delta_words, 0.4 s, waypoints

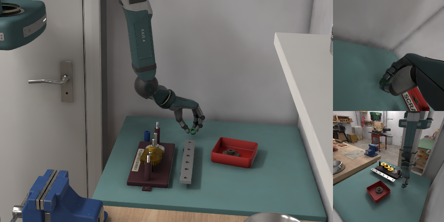R 105 738 1703, 27 96 4, 89 -27 37, 11, tips 16 34 124, 21 60 124, 4 60 125. Camera 775, 1 37 93, 100 -3 0

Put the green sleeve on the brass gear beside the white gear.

R left 7 down 1 away 1 tipnear 13 ccw 12 tipright 5 close 11t498510497i500498500m501493497
